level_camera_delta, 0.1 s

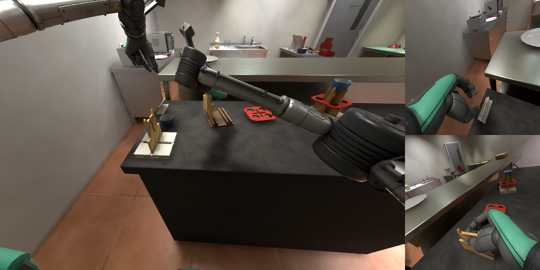R 21 189 486, -25 64 72, 95 1 32, 2, tips 15 38 124, 24 54 125, 6 55 125, -9 41 57, -21 41 52. L -197 137 582, 24 95 20, 70 -2 -71, 26, tips 15 -26 124, 24 -67 126, 6 -68 125, -10 -40 66, -22 -39 59. Base. Head 8 34. Camera 1332, -1 64 77, 100 1 0

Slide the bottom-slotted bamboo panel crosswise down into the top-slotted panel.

R474476478500480500498t501510497i499496498m500496498r499501499l500500500 L500500500500500500499t500500500i500500500m500500500r500500500l500500499 B500500500
